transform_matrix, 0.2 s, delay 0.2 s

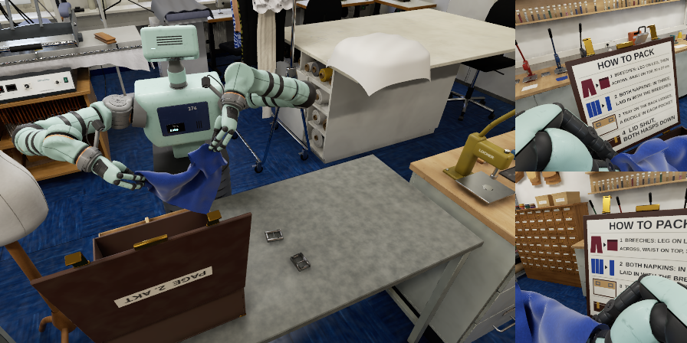R 553 -141 416, -16 76 -63, 98 20 0, 0, tips 10 36 104, 18 38 104, 3 40 106. L 531 50 468, 7 -58 -81, -99 -11 -1, 0, tips 11 -31 106, 18 -42 105, 4 -41 106. Base. Camera 1261 -24 935, -77 20 -61, 27 96 -2
right matrix: -0.125 0.979 -0.161 0.553 0.618 0.204 0.759 -0.141 0.776 -0.004 -0.631 0.416; gripper: 0.000; thumb: 0.010 0.036 0.104; index: 0.018 0.038 0.104; middle: 0.003 0.040 0.106
left matrix: 0.080 -0.994 0.070 0.531 -0.806 -0.106 -0.582 0.050 0.586 -0.010 -0.810 0.468; gripper: 0.000; thumb: 0.011 -0.031 0.106; index: 0.018 -0.042 0.105; middle: 0.004 -0.041 0.106
base: 0.000 0.000 0.000

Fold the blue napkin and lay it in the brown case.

right matrix: -0.164 0.979 -0.122 0.552 0.795 0.205 0.572 -0.143 0.584 -0.003 -0.811 0.437; thumb: 0.019 0.073 0.081; index: 0.013 0.015 0.089; middle: 0.005 0.025 0.096
left matrix: 0.063 -0.996 0.061 0.532 -0.783 -0.087 -0.616 0.050 0.619 -0.009 -0.786 0.452; thumb: 0.019 -0.072 0.080; index: 0.014 -0.016 0.090; middle: 0.004 -0.027 0.097
